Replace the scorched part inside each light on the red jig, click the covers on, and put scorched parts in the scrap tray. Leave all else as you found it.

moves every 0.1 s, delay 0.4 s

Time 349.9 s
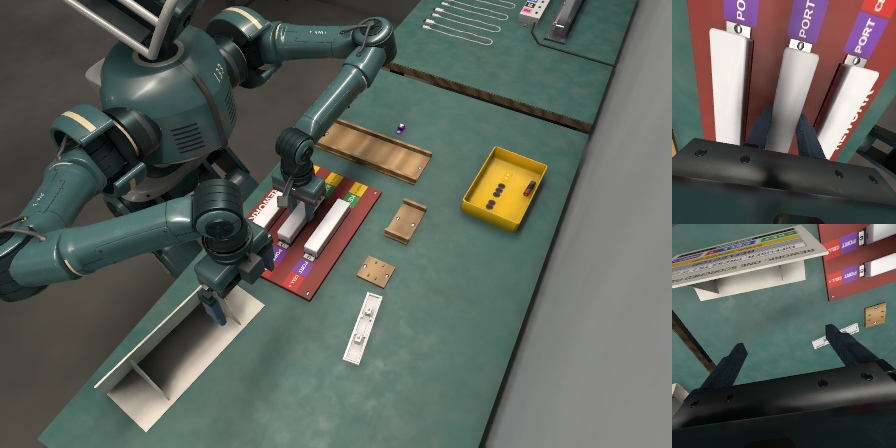C552 R463676350499600500557501582110e391639342 L481722428500600500413500549033e523648487

L500515500e499504496
hold
hold
L500509500
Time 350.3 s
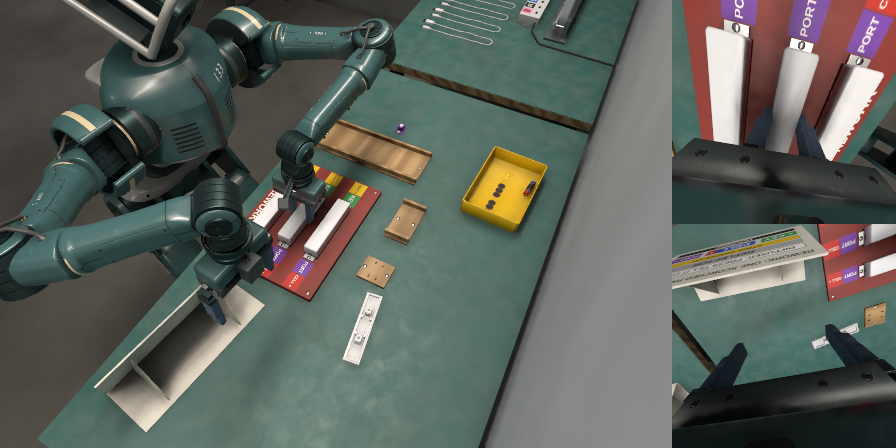C552 R463676350499600500557501582110e391639342 L481723428500600500413500549033e523649487

L500504500
L500501500
L500499500
hold
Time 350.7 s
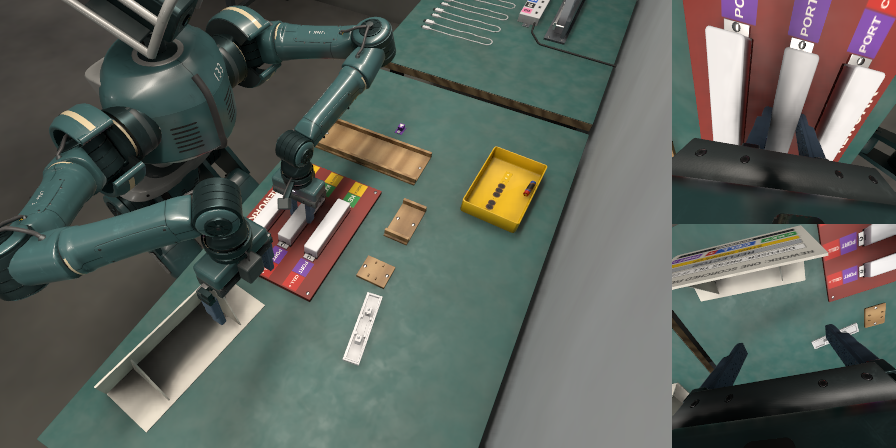C552 R462676350499600500557501582110e391639342 L481724428501600500413501549033e523648487

hold
hold
L500498500500501501515
hold
L500499500
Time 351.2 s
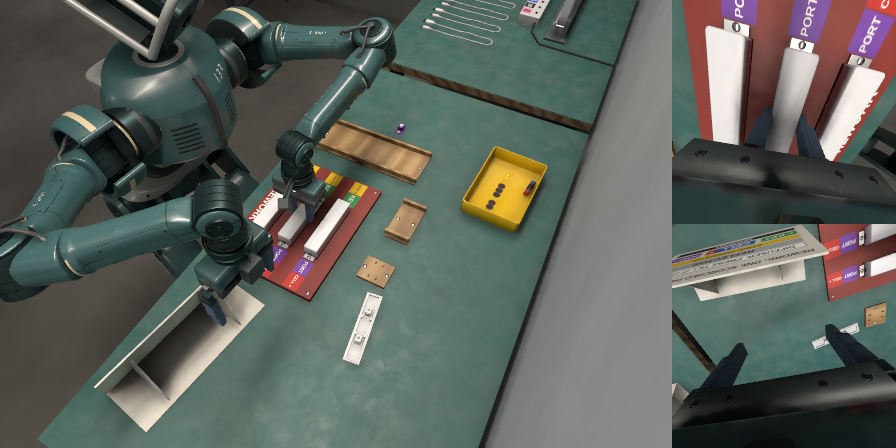C552 R463676350499600500557501582110e391639342 L481724428501600500413501549033e523648487

hold
L500496500
L500488500
L496482502
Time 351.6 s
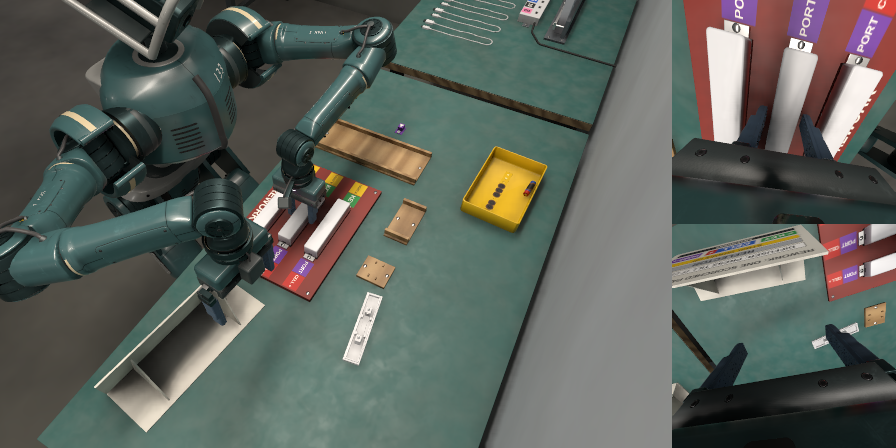C552 R463676350499600500557501582110e391639342 L481723428500600500413500550046e523648487

L489478506
L479482512
L468493519
L467506519
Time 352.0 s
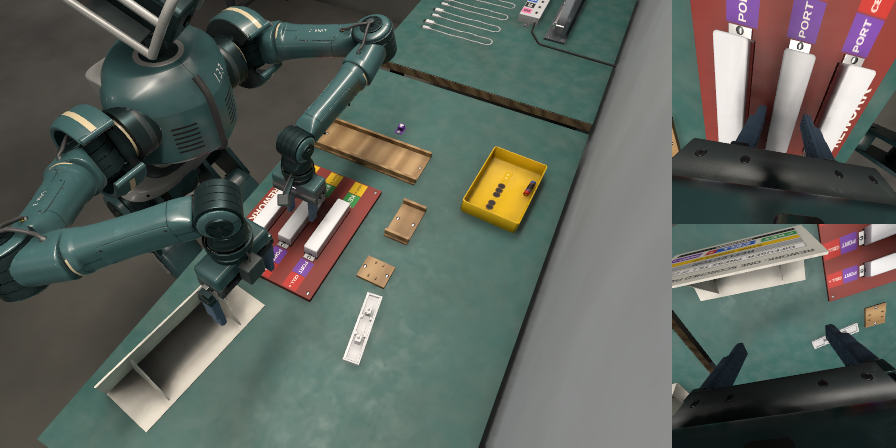C552 R463676350499600500557501582110e391639342 L481721428500600500413500550048e523647488

L477518512
L489523506e498508489
L496520503
L499513501
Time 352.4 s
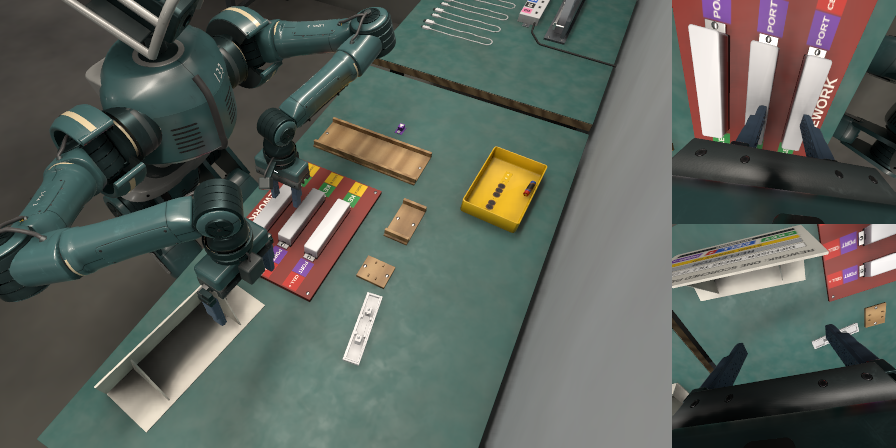C552 R463676350499600500557501582110e391639342 L472714433500600500413500550048e522642487

L500506500
hold
hold
L500500500500500500475
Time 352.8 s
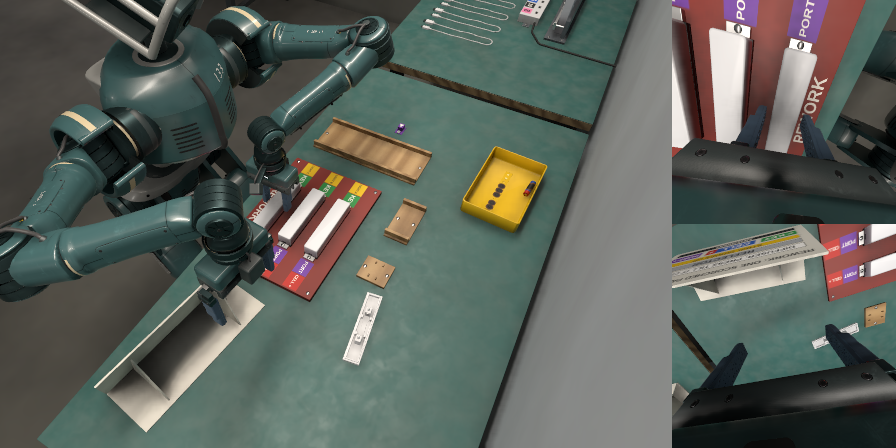C552 R463676350499600500557501582110e391639342 L466723437500600500413500550048e521645483

hold
hold
hold
L500499500
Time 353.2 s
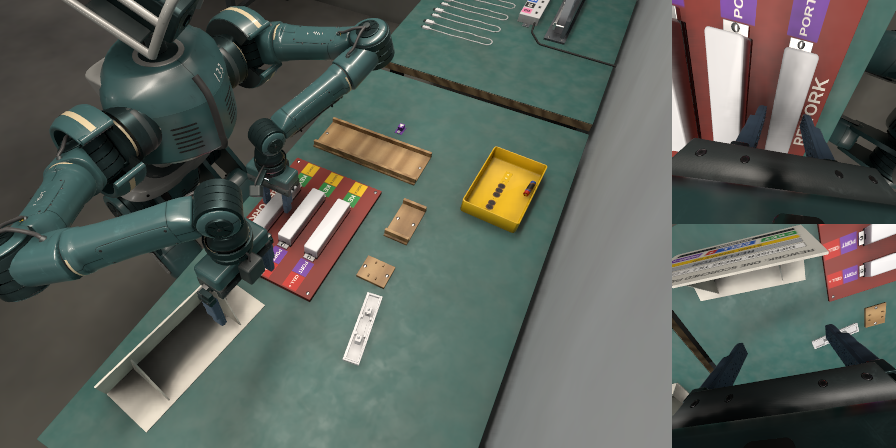C552 R463676350499600500557501582110e391639342 L466724437500600500413500550048e521646483

L500494500
L500488500
L502479502
L507478505
L519483512
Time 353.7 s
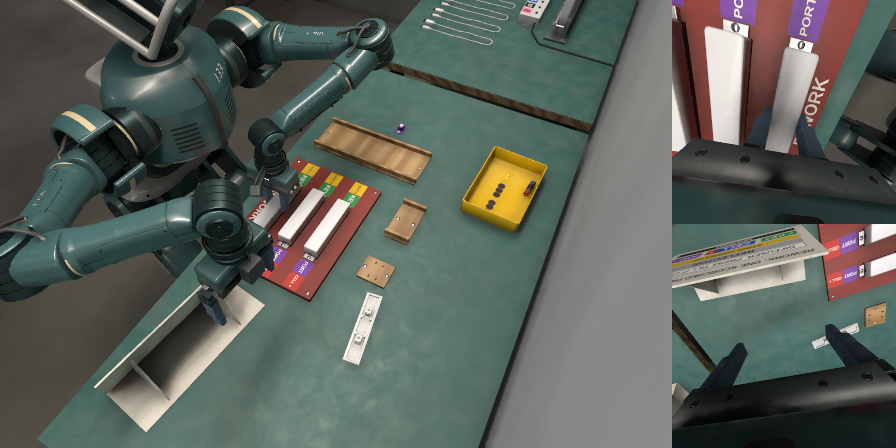C552 R463676350499600500557501582110e391639342 L466724437500600500413500550033e521646483

L532489521
L540495528
L544498530
L545500531e500505558
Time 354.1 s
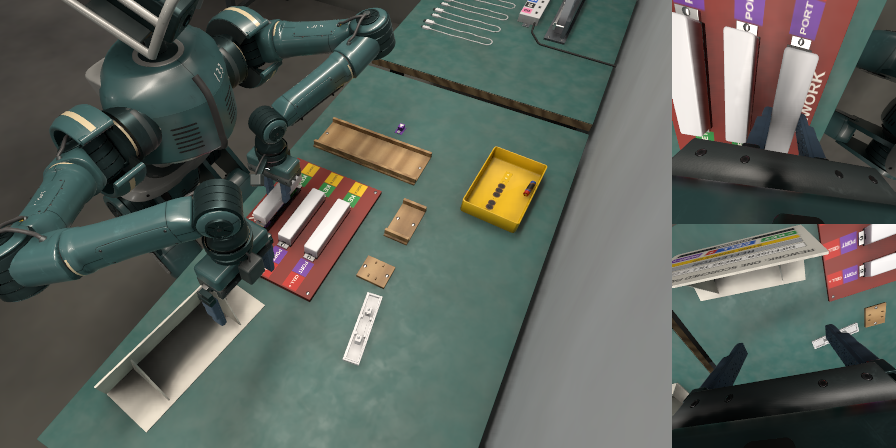C552 R463676350499600500557501582110e391639342 L468715438500600500413500550033e521642486

L546500531
L545500531
L546500531
L546500531
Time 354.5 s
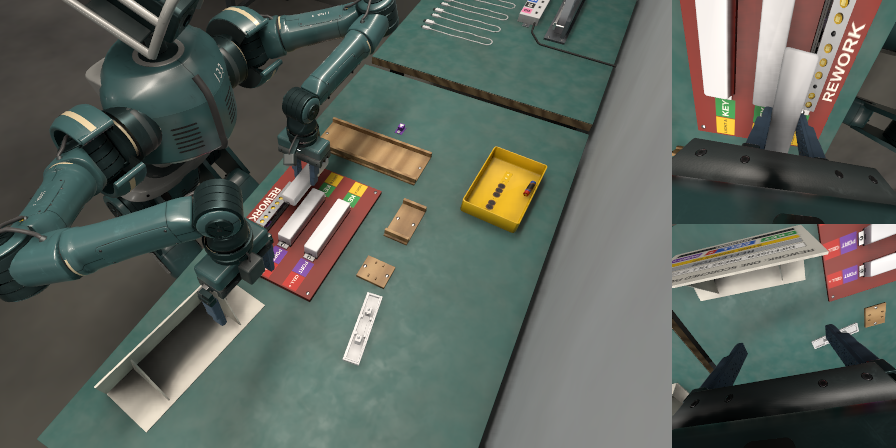C552 R463676350499600500557501582110e391639342 L486713450499600499413500550033e526643509

L546500531
L545501531
L545502531e485507528
L543504529
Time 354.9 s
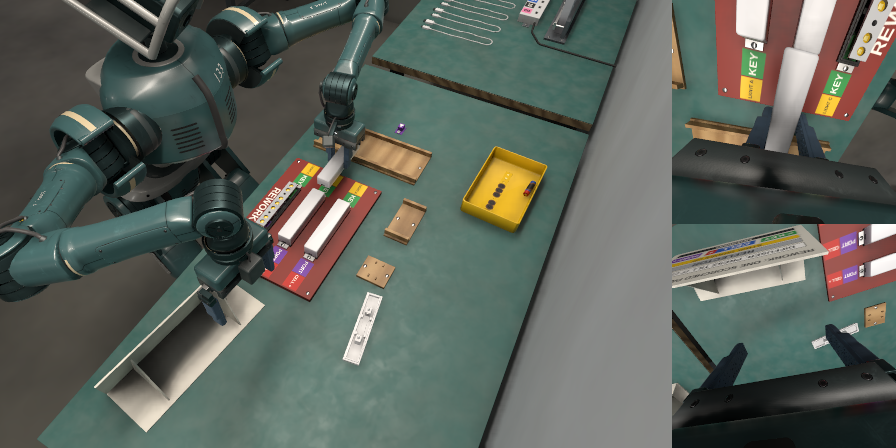C552 R463676350499600500557501582110e391639342 L503713462499600499413500550033e523648534

L537508525
L525516517
L512522508
L504519502
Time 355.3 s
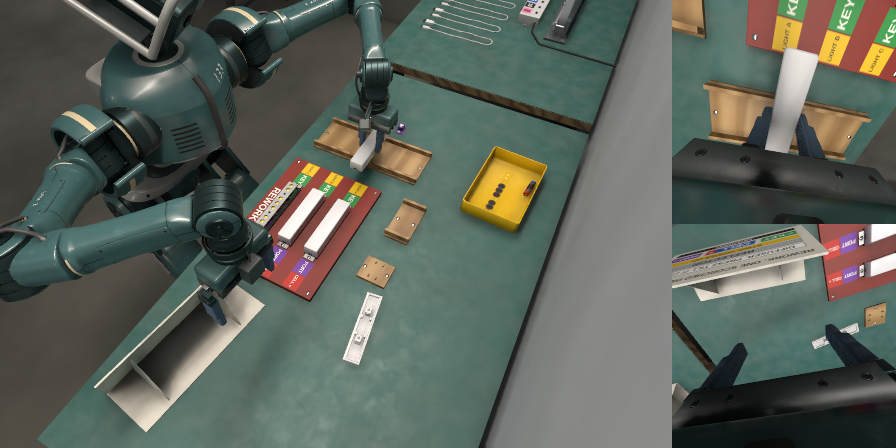C552 R463676350499600500557501582110e391639342 L523714476499600499413500550033e516652550

L501512500
L500506499
hold
hold
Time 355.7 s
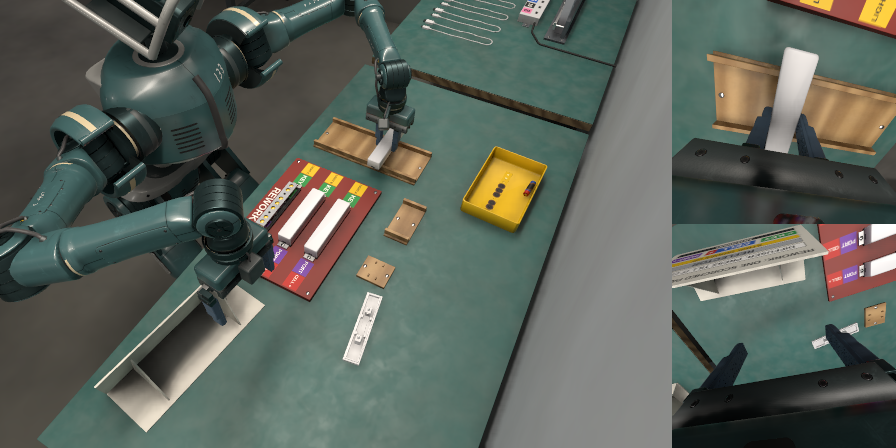C552 R463676350499600500557501582110e391639342 L535721484500600500413500550033e513656555

L500501500500499500510
L500501500500499500507
hold
hold
L499495499
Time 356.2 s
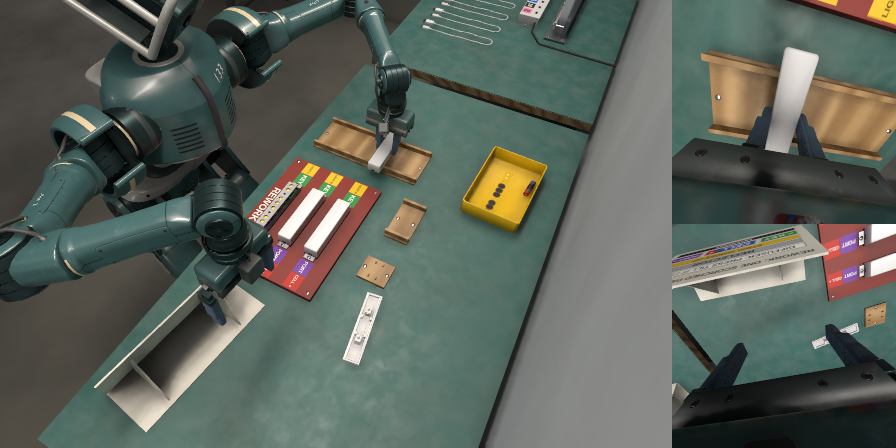C552 R463676350499600500557501582110e391639343 L535723484500600500413500550033e514656555

L500487500
L496481497
L488479491
L476482484
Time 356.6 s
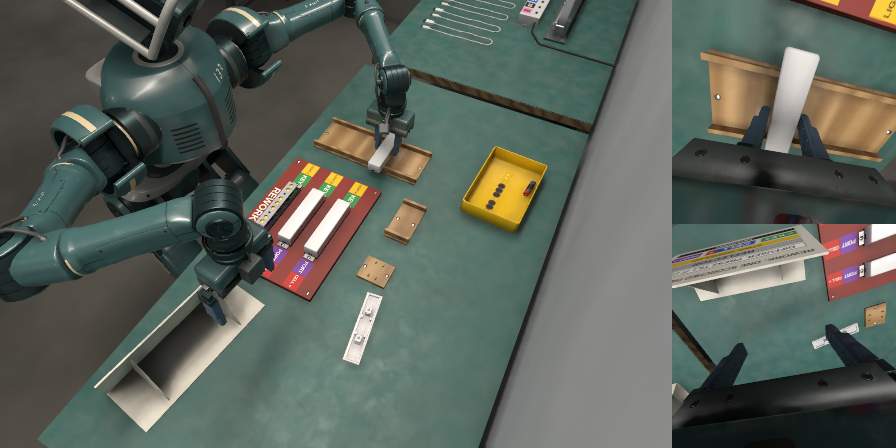C552 R463676350499600500557501582110e391639343 L535724484500600500413500549040e514657555

L464489476e509488484
L457495470
L455498469
L454500469
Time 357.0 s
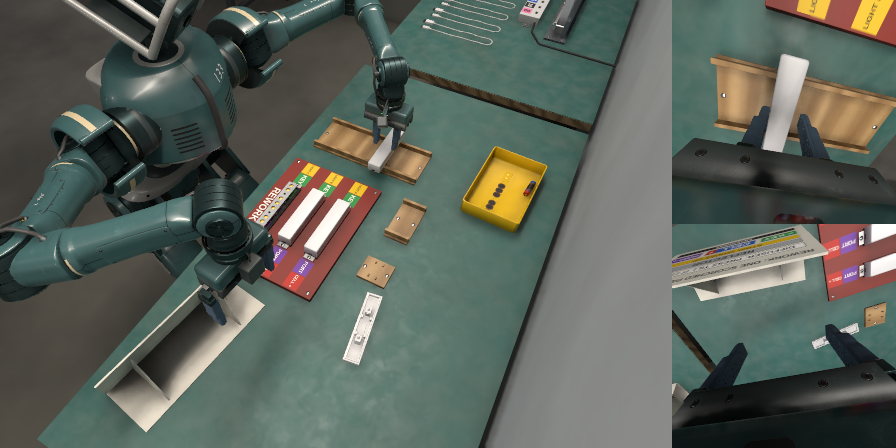C552 R463676350499600500557501582110e391639343 L533717482500600500413500549040e514655554

L454500469e515488459
L454500469e513486452
L455500469e510486448
L454500469
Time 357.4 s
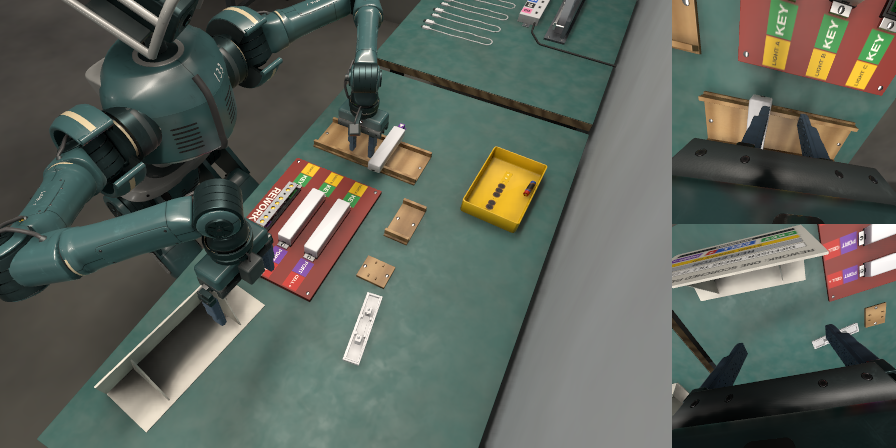C552 R463676350499600500557501582110e391639342 L515713470500600500413500549040e519650545

L455500469
L455501469
L455503469
L460508472
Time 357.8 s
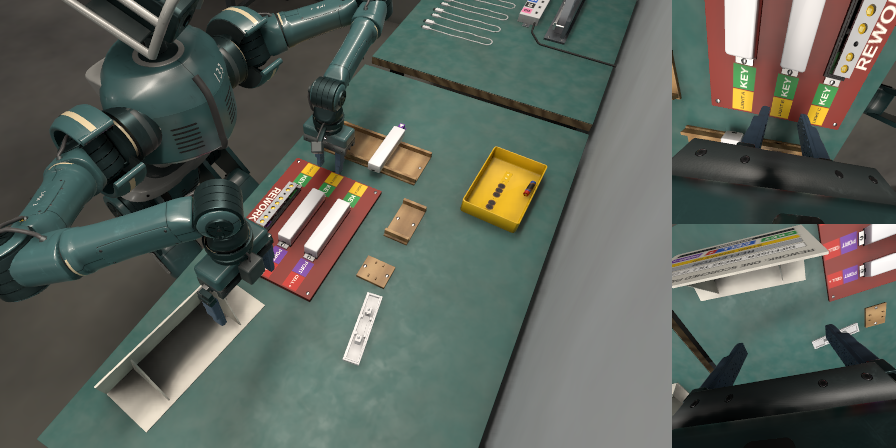C552 R463676350499600500557501582110e391639342 L495714457500600500413500549040e525644524

L469515478
L481519487e491506469
L492519495e496507485
L499513499
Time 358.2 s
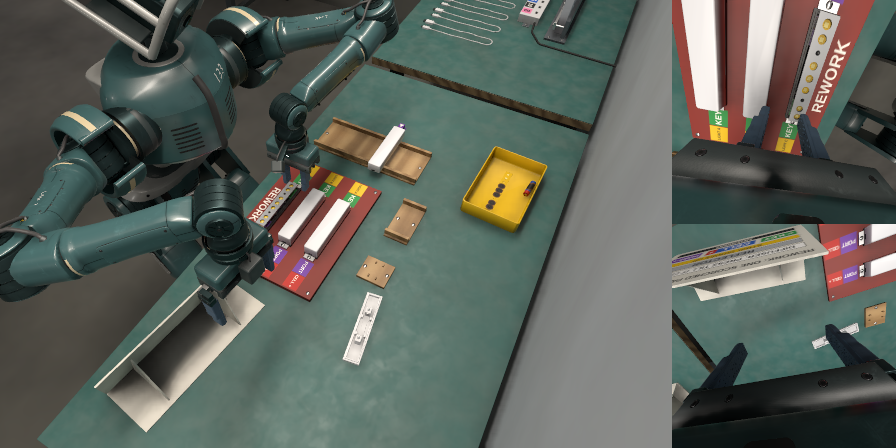C552 R463676350499600500557501582110e391639342 L475714443500600500413500549040e524642497

L500506500
hold
R500500500
hold
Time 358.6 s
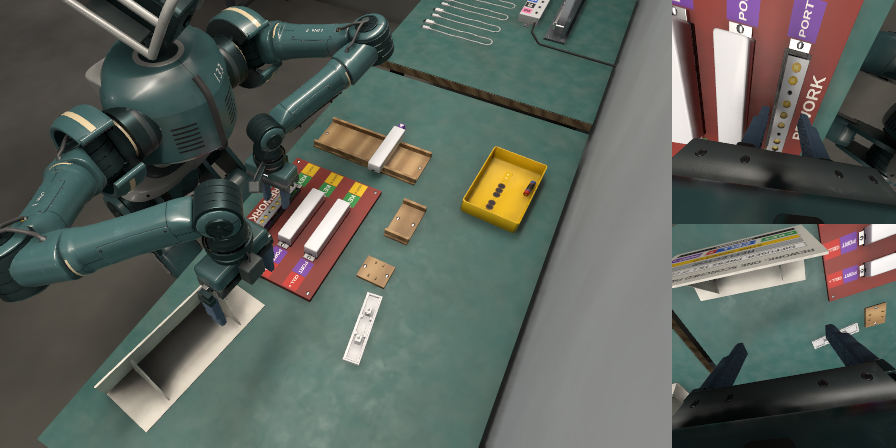C552 R463676350499600500557501582110e391639342 L466721437500600500413500549040e521644483

L501500500500501500478
hold
hold
hold
hold
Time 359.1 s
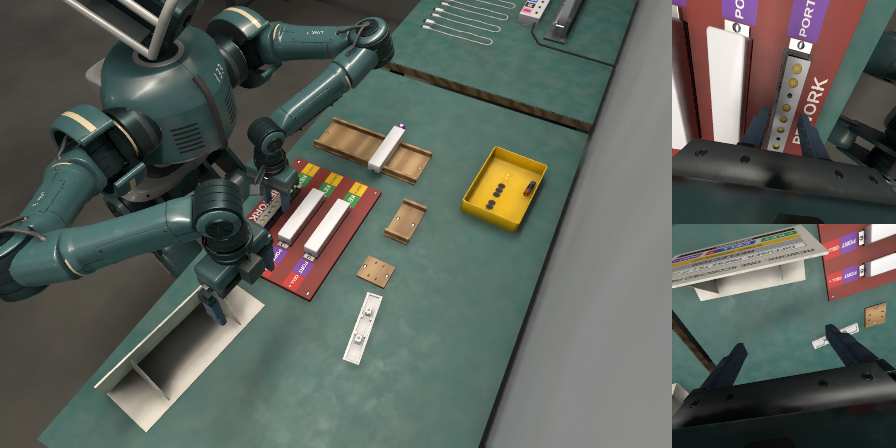C552 R463676350499600500557501582110e391639343 L466723437500600500413500549040e521645483

hold
L500499500500500500494
L500498500
L500497500
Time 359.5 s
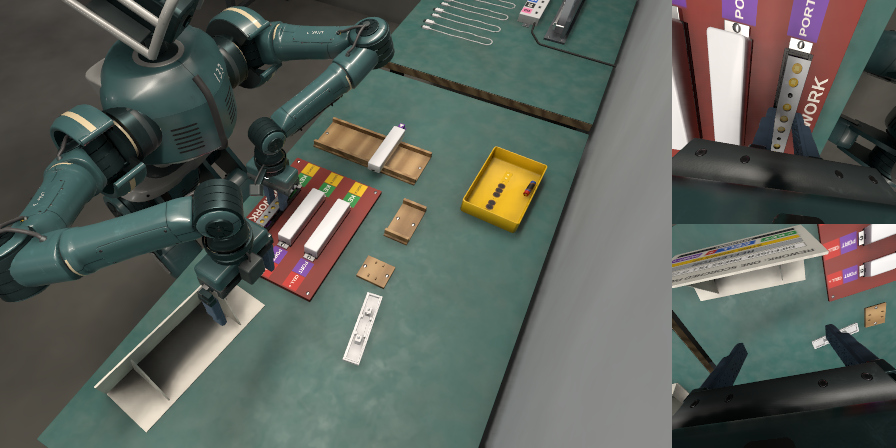C552 R463676350499600500557501582110e391639342 L466723437500600500413500550024e521645483

L500497501
L501497502
L502498503
L503499504
L503499505
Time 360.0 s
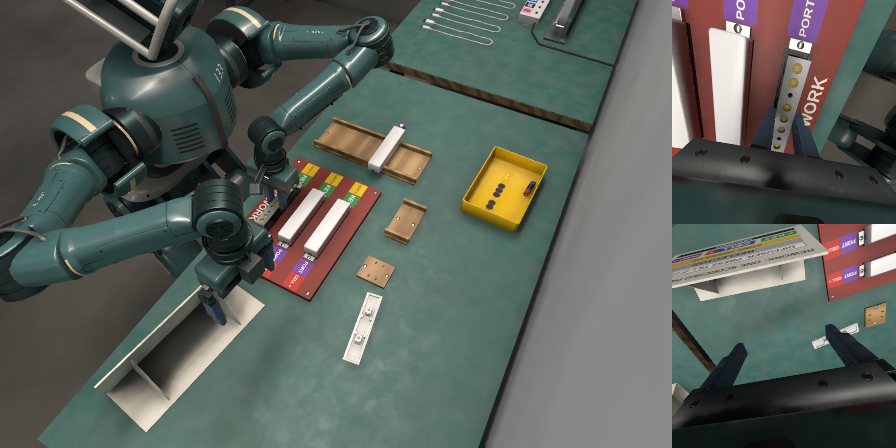C552 R463676350499600500557501582110e391639342 L466722437500600500413500550024e521645483

L505497505
L509493505
L517490503
L528489499
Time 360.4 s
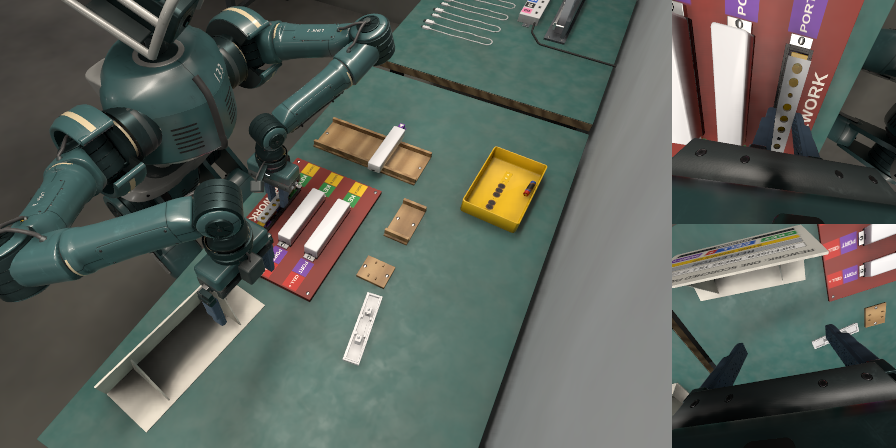C552 R463676350499600500557501582110e391639342 L467721438500600500413500550024e521645485

L527491498
L515496499
hold
hold
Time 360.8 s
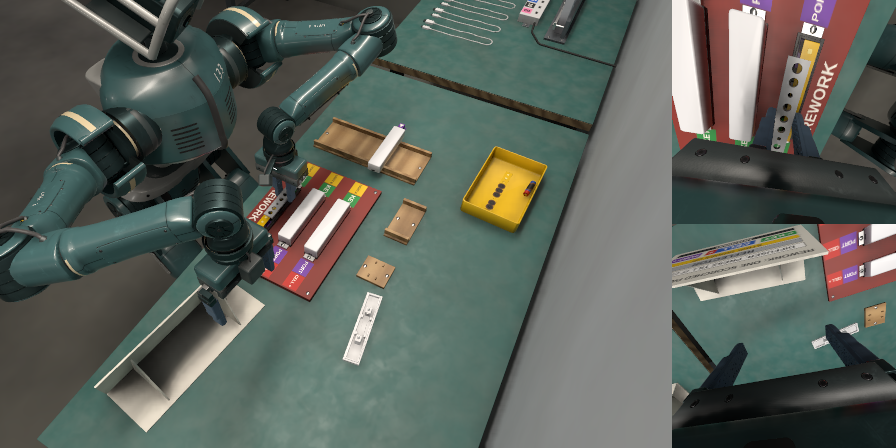C552 R463676350499600500557501582110e391639342 L472718440499600500413500550024e523643490

hold
L503496504
L508493510
L517493521
L526495530
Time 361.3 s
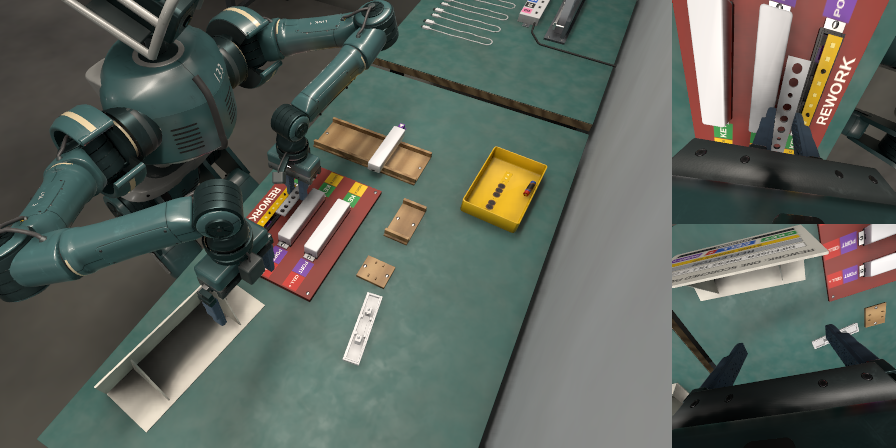C552 R463676350499600500557501582110e391639343 L478716439500600500413500550024e524643496

L531497535e500502554
L532499538e496505558
L533500539e491507558
L533500539
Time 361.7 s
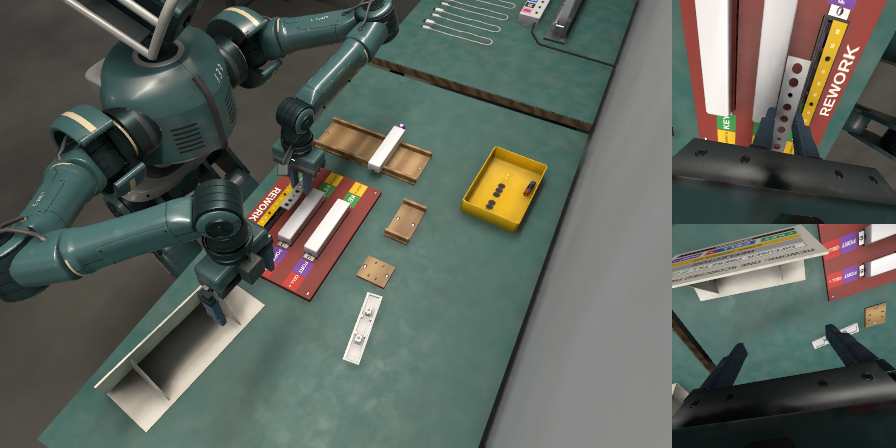C552 R463676350499600500557501582110e391639342 L482714444500600500413500550024e525643504

L533500539501499499500
L533500539
L534501539
L533503538
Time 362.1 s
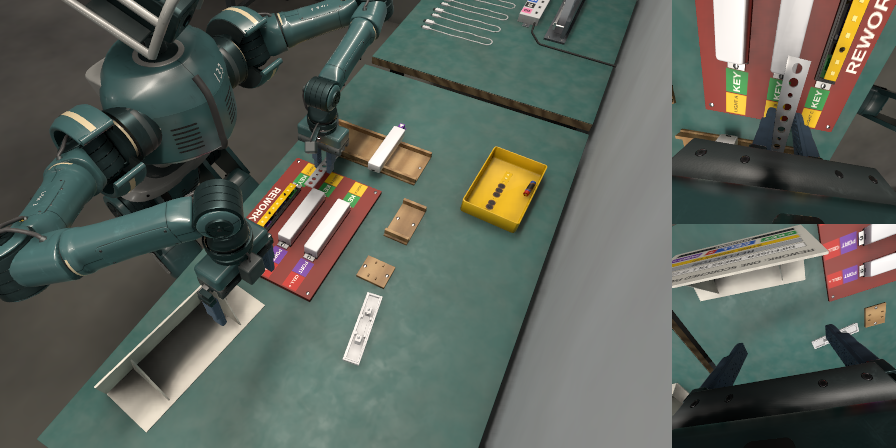C552 R463676350499600500557501582110e391639342 L496713460499600499413500550024e524645529

L530510535
L526517530
L517523520
L508525510
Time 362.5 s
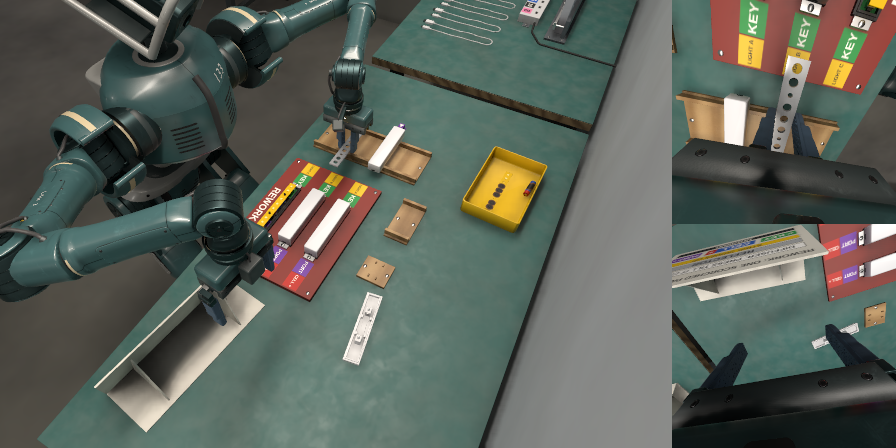C552 R463676350499600500557501582110e391639342 L509713475500600500413500549024e515652552

L503520503
L501512500
L500505499
hold
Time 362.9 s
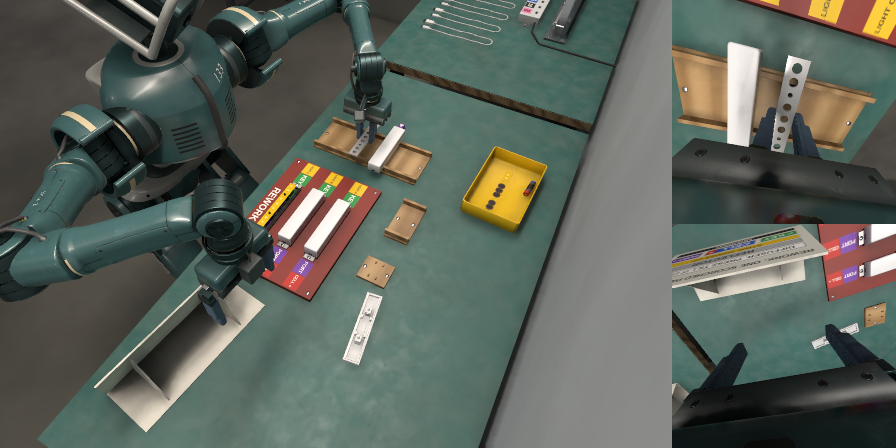C552 R463676350499600500557501582110e391639342 L521720490500600500413500549024e507658563

hold
L500501500500500500510
L500501500500500500508
hold
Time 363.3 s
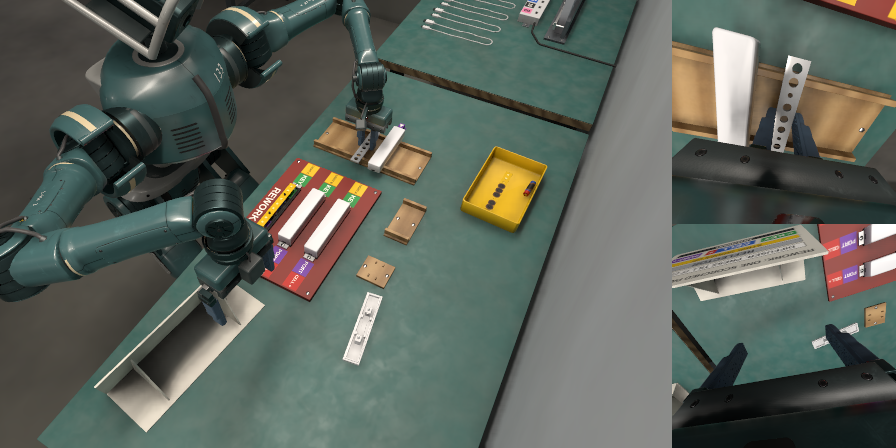C552 R463676350499600500557501582110e391639342 L522726491500600500413500549024e507660563

hold
L500498500
L500492500
L499484498
L494476492
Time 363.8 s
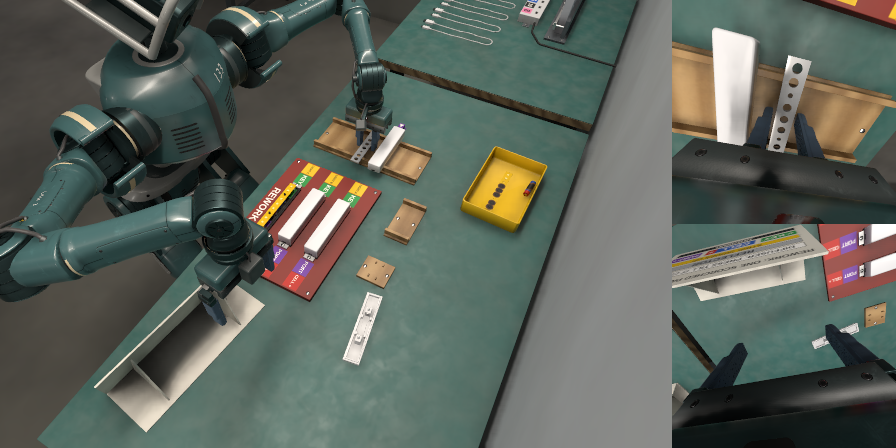C552 R463676350499600500557501582110e391639342 L522727491500600500413500549032e507660563

L487473483e509486489
L479479472e518482476
L472486464e524482465
L468494460e526483458
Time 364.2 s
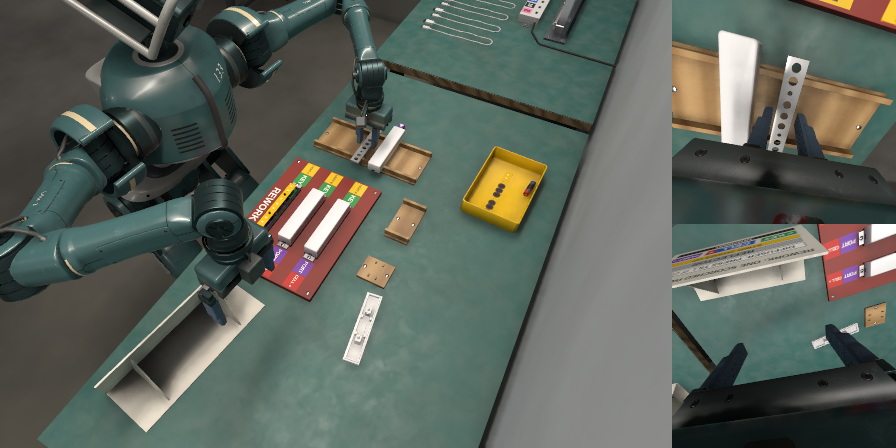C552 R463676350499600500557501582110e391639342 L522723490500600500413500549032e507659563

L467499459e524483452
L466500460e521484449
L465500461e517485445
L463500463
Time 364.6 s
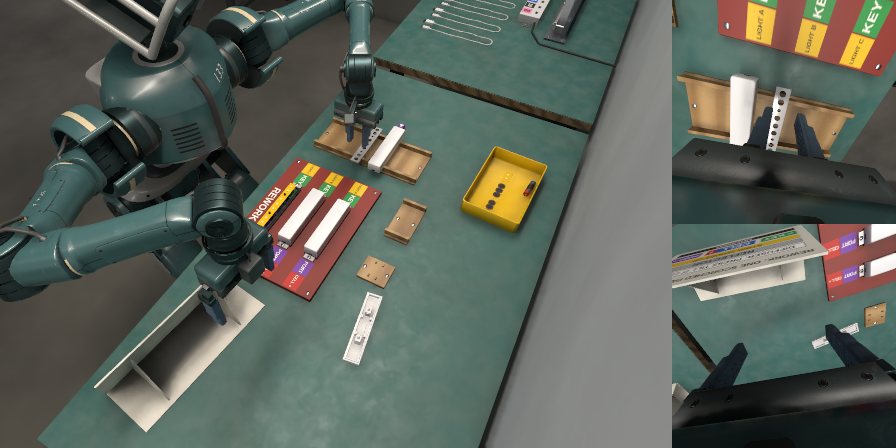C552 R463676350499600500557501582110e391639342 L513714479501600500413500549032e514653554

L461500465
L459500468
L458501469
L458503470e494494441
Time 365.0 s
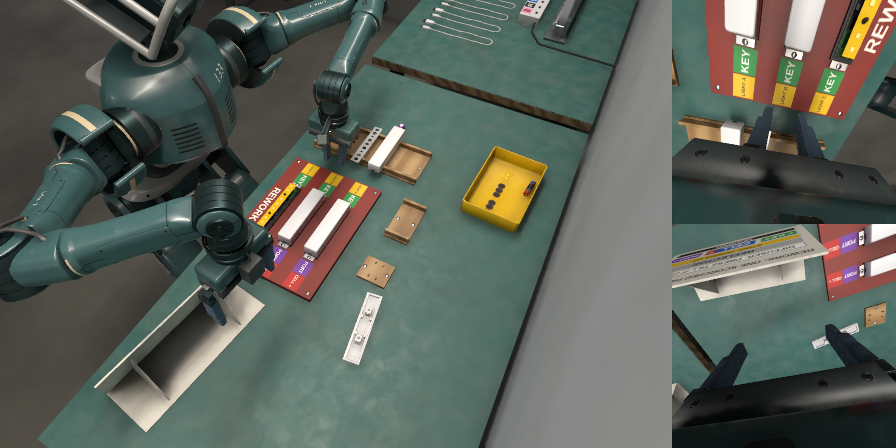C552 R463676350499600500557501582110e391639342 L500713464501600500413500549032e523645531

L460507471e490495444
L468514477
L478519485
L490519493
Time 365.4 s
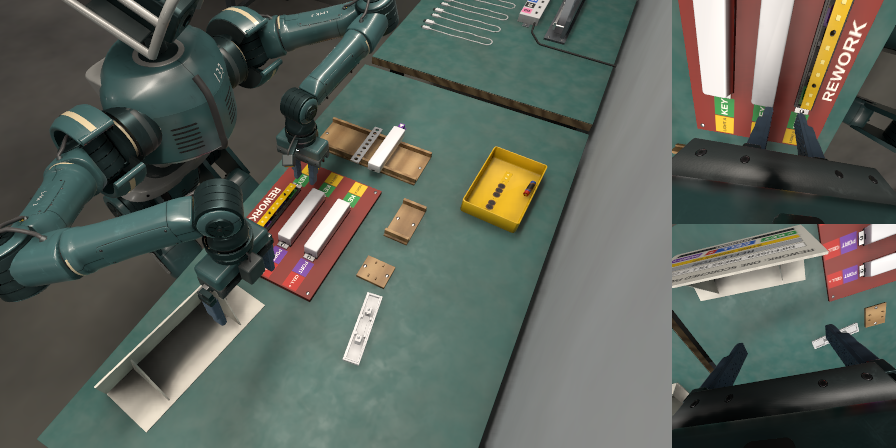C552 R463676350499600500557501582110e391639342 L481714447501600500413500549032e525642505

L497516498
L500509500
hold
hold
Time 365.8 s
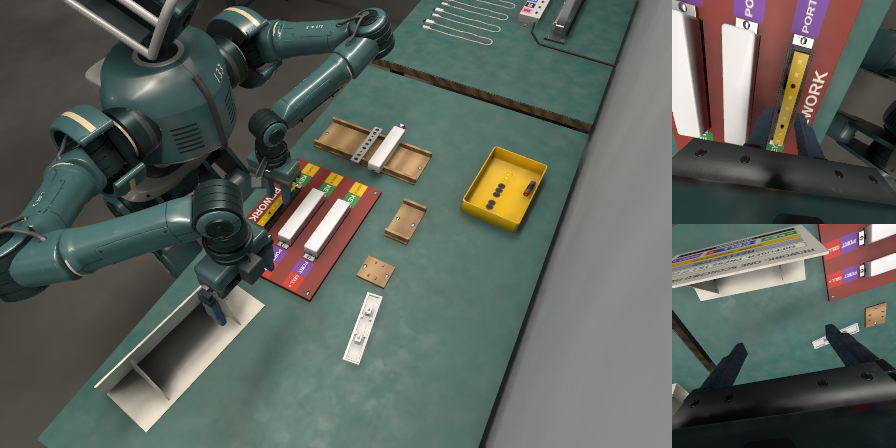C552 R463676350499600500557501582110e391639342 L467719438501600501413500549032e521642484

hold
hold
L500500500500500500481
hold
hold
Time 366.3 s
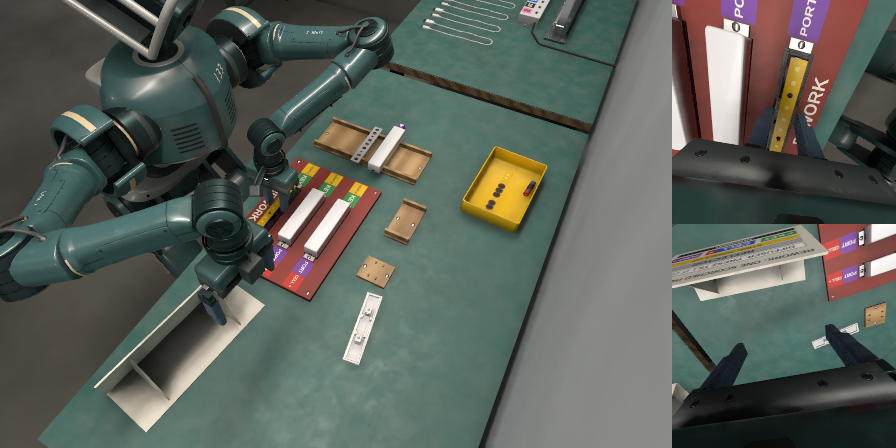C552 R463676350499600500557501582110e391639342 L466723437500600500413500549032e520645482

hold
hold
L500500500500501500495
L500498500
L500494500500500500500
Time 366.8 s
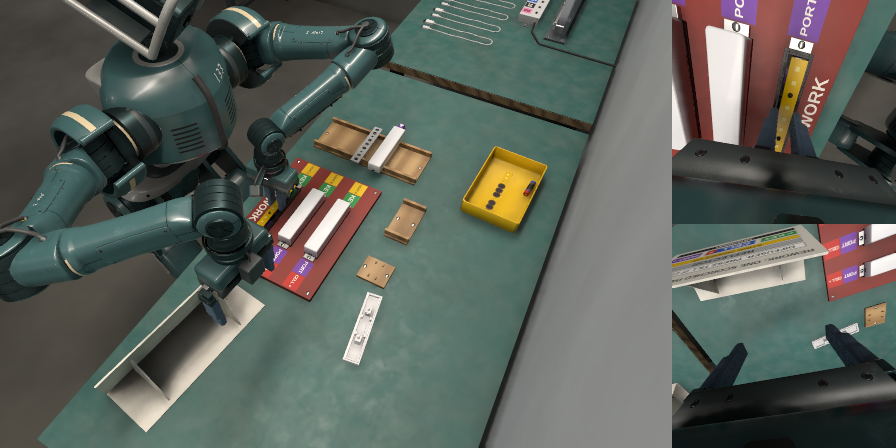C552 R463676350499600500557501582110e391639342 L466723437500600500413500549018e520645482

L501489501
L503485502
L511484508
L522483517
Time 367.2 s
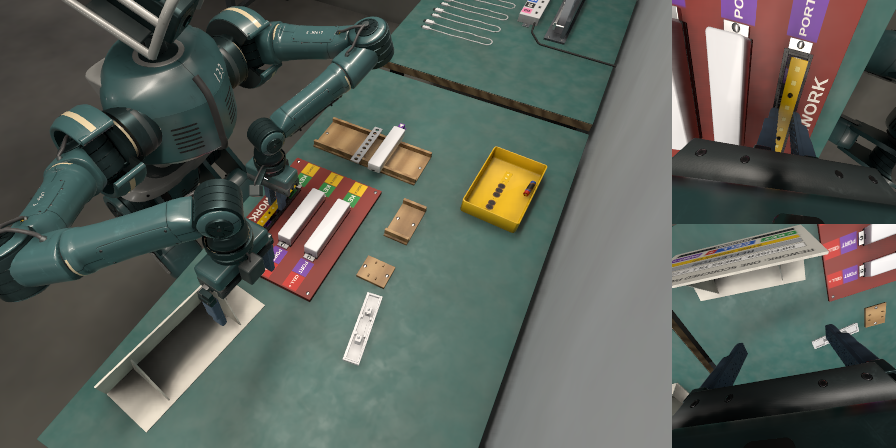C552 R463676350499600500557501582110e391639342 L466723437500600500413500550017e520645482

L533487525
L539493530
L541498532e505503561
L541500532e500505560
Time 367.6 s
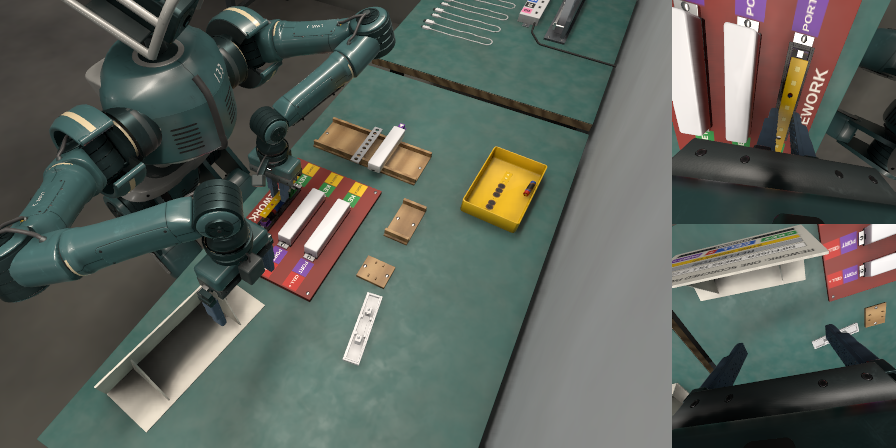C552 R463676350499600500557501582110e391639342 L469716439500600500413500549017e521642487

L540500533e496509561
L539500536e490510558
L536500539
L531500542
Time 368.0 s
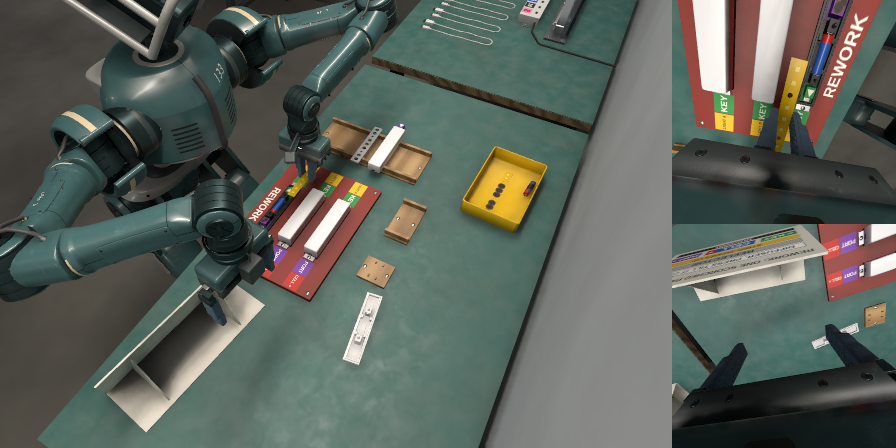C552 R463676350499600500557501582110e391639342 L486714452500600500413500549017e525642511

L525500545
L519500548
L514505548
L511512545
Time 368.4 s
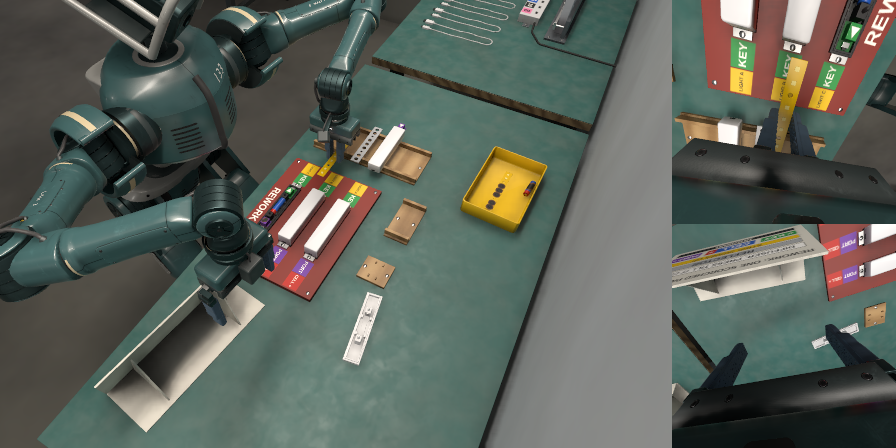C552 R463676350499600500557501582110e391639342 L502714469500600500413500549017e521647538

L507520534
L504526519
L502525508
L501517502
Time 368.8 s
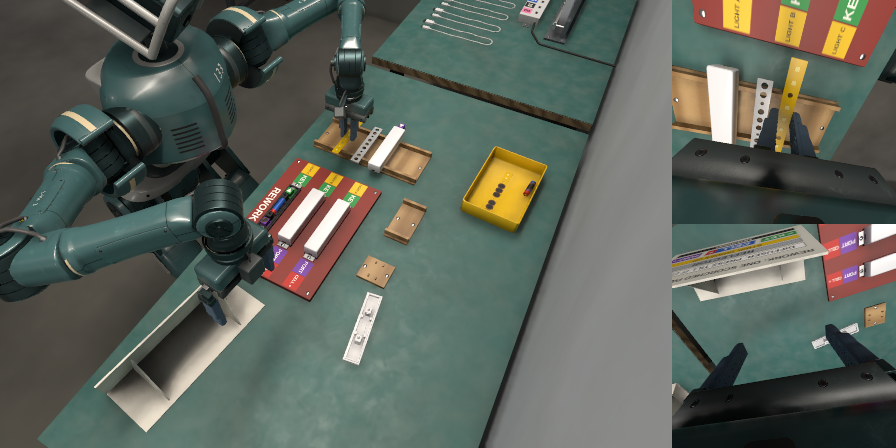C552 R463676350499600500557501582110e391639342 L510715489500600499413500549017e508656562

L500509500
hold
hold
L500501500500500500510
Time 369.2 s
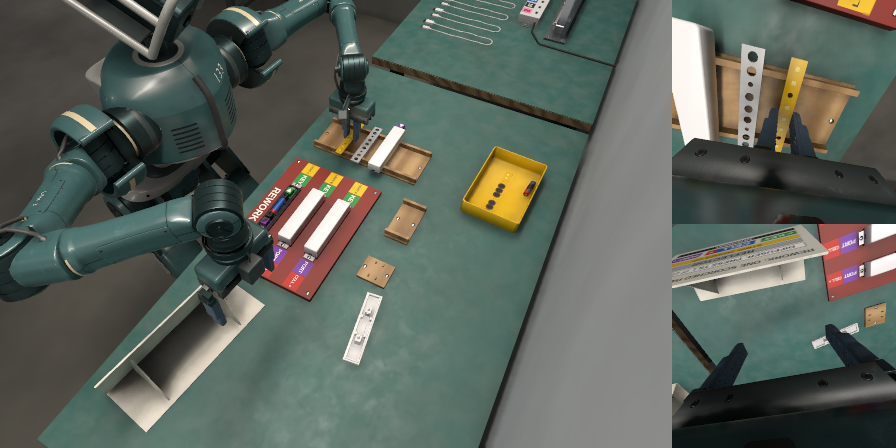C552 R463676350499600500557501582110e391639342 L512725497500600500413500550017e500662570

L500501500500500500506
hold
hold
L501499501
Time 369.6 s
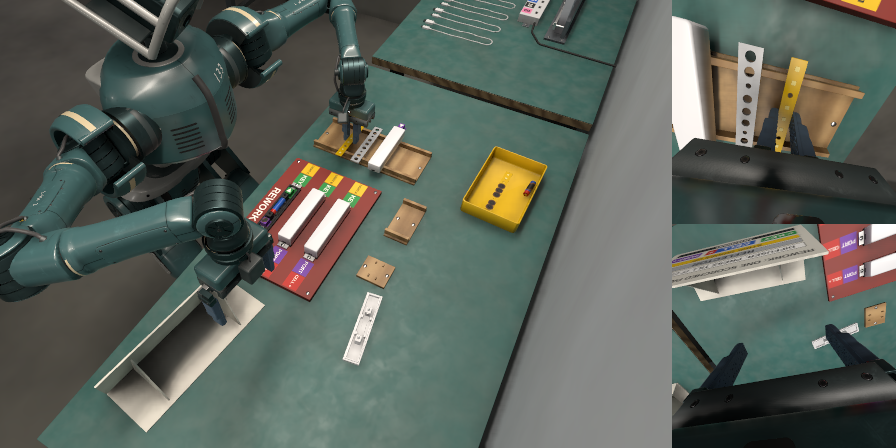C552 R463676350499600500557501582110e391639342 L512727497500600500413500549017e500662570

L504496505
L509492511
L516486521
L522480528
L521479526
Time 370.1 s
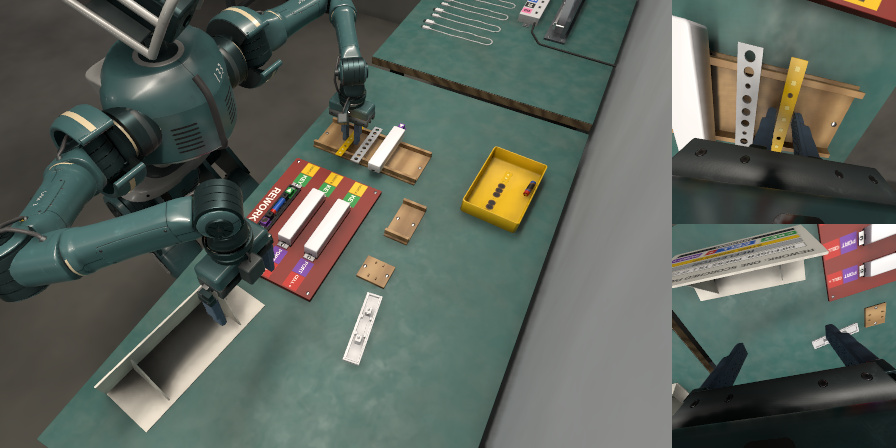C552 R463676350499600500557501582110e391639342 L512727497500600500413500550023e500662570

L515481519e489508505
L503485504
L492490488
L481495474
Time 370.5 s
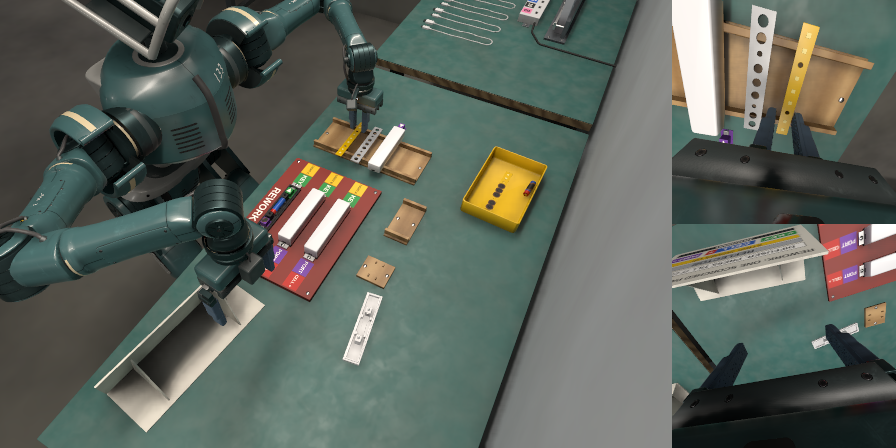C552 R463676350499600500557501582110e391639342 L519721505500600500413500549023e492665576

L473499464
L469502459
L468503458
L468503458e538477459
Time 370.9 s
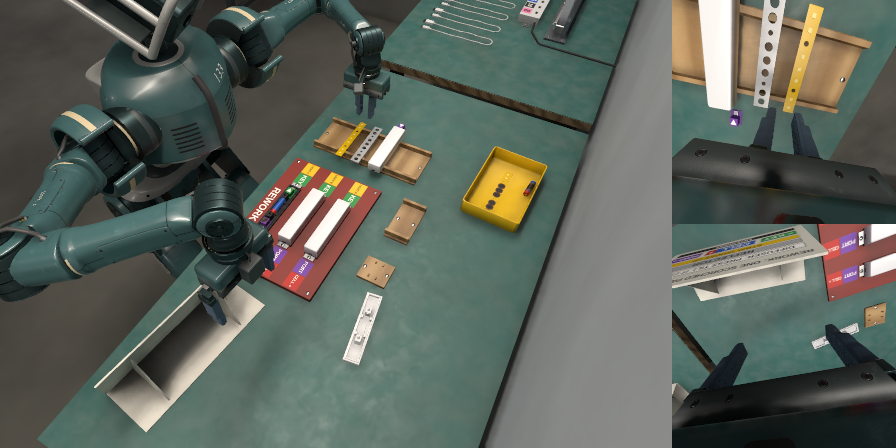C552 R463676350499600500557501582110e391639342 L521714507500600500413500550023e491666576

L468503458e537476453
L468502458e534476446
L468502458
L468502457
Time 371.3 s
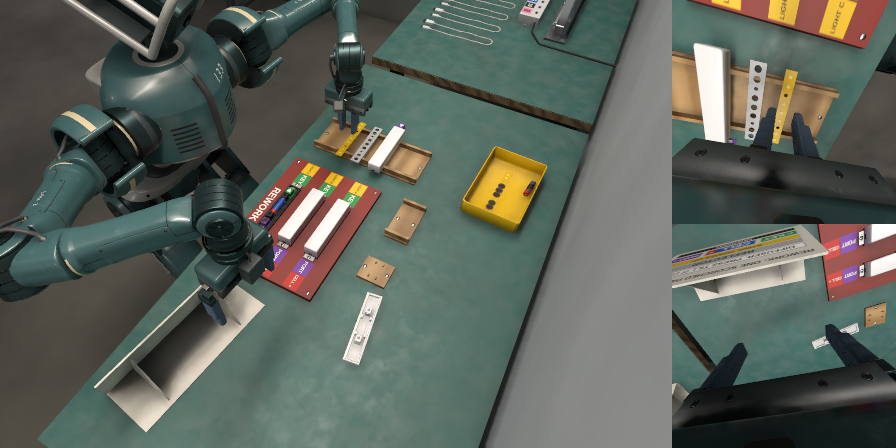C552 R463676350499600500557501582110e391639342 L508714491501600501413500550023e505658565

L468503457
L468502456
L468502457e505491430
L468503457e498493431
